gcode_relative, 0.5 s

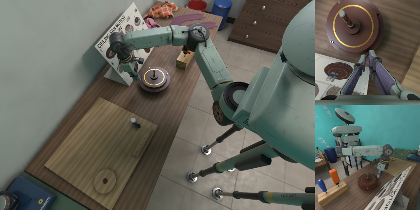R 734 -2 877, -20 -13 -97, -43 90 -3, 8. Base. Camera 310 399 1602, 27 -38 -88, -82 -57 -1

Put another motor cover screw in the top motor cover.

G91 G1 X1.9 Y-2.0 Z-13.3 A-0.1 B0.1 C0.3 S0.2
